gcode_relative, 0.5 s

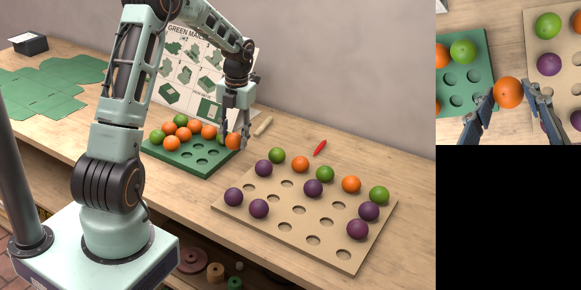R 536 39 116, -1 1 -100, 11 -99 -1, 51. Base. Camera -401 -537 842, 69 46 -56, 56 -83 0

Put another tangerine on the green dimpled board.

G91 G1 X15.5 Y79.3 Z-12.1 A0.1 B-0.2 C6.8 S47.7
